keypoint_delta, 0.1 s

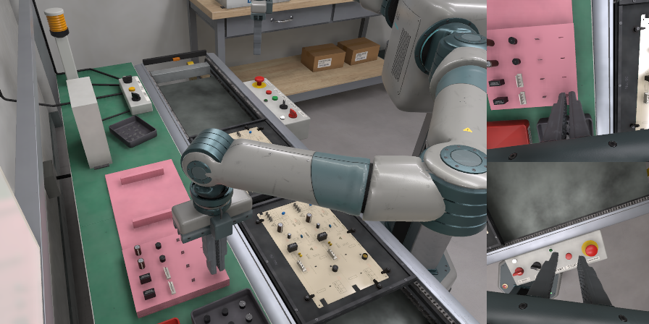R 53 510 1290, 0 100 0, 4 0 100, 36. L -46 611 460, 0 100 0, 89 0 46, 6. Base. Camera 662, 1 62 79, 100 -1 0

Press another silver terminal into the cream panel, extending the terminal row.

R500500501500500499500500499 L504490551496501498506501503 B500500500
